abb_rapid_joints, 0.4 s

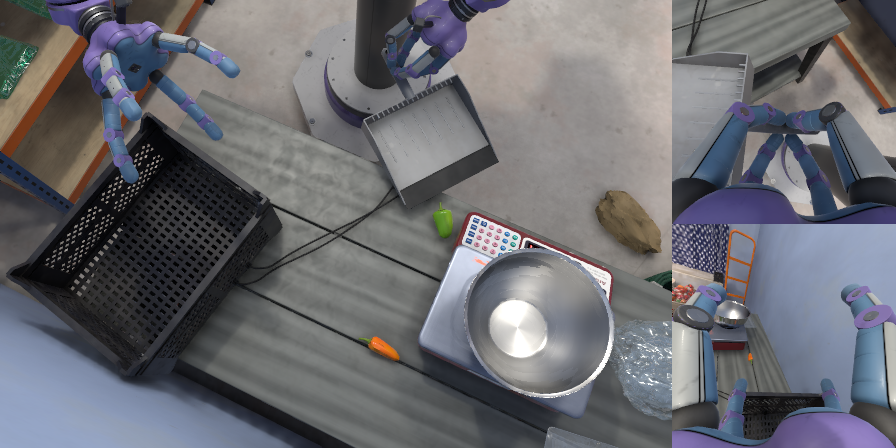R joints 1 24 87 127 -63 42, 641 -218 488, 61 79 -7, 71 -58 -40, 195, tips 0 -110 179, 109 0 179, 0 109 179, -109 0 179. L joints -38 -7 95 58 -51 72, 252 68 128, 37 -54 -76, -7 -83 56, 20, tips 0 16 173, 15 6 173, -9 -23 176, -24 -8 175. Camera 958 97 1239, -28 -7 -96, -23 97 -1
T_ROB_R: MoveAbsJ [1.5,23.6,87.0,126.6,-62.8,42.0], vmax, fine, tool0;
T_ROB_R: g_MoveTo 195.4;
T_ROB_R: Set_thumb [0.0,-109.6,178.9];
T_ROB_R: Set_index [109.4,0.0,179.0];
T_ROB_R: Set_middle [0.0,109.4,179.0];
T_ROB_R: Set_ring [-109.4,0.0,179.0];
T_ROB_L: MoveAbsJ [-38.0,-7.2,94.9,57.9,-51.4,71.7], vmax, fine, tool0;
T_ROB_L: g_MoveTo 19.8;
T_ROB_L: Set_thumb [0.0,16.5,172.6];
T_ROB_L: Set_index [15.4,6.0,173.1];
T_ROB_L: Set_middle [-8.7,-22.9,176.5];
T_ROB_L: Set_ring [-23.9,-8.4,175.0];

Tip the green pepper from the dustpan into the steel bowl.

T_ROB_R: MoveAbsJ [1.5,23.6,87.0,126.6,-62.9,41.9], vmax, fine, tool0;
T_ROB_L: MoveAbsJ [-37.2,-7.3,94.7,57.5,-50.9,72.8], vmax, fine, tool0;
T_ROB_L: g_MoveTo 4.9;
T_ROB_L: Set_thumb [0.0,3.8,165.2];
T_ROB_L: Set_index [-3.8,0.0,159.3];
T_ROB_L: Set_middle [1.0,7.1,156.5];
T_ROB_L: Set_ring [2.5,0.0,158.6];
